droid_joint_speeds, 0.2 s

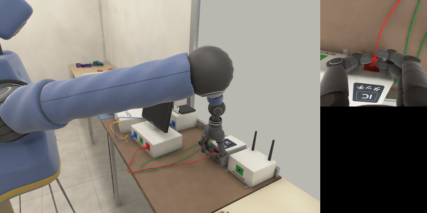R joints 110 39 -126 93 -64 13 49, 835 -310 42, 3 3 -100, -8 100 2, 8, tips 0 -15 157, 15 14 159, -15 16 160. Torso joints 636. Base. Camera 160 -929 658, 48 80 -37, 86 -52 0

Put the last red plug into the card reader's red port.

[0.00, -0.01, 0.00, -0.02, 0.00, 0.01, -0.01, 1.00, 0.000, 0.000, 0.000, 0.000, 0.000, 0.000, 0.000, 0.000, 0.000, 0.000, 0.000, 0.000, 0.00]
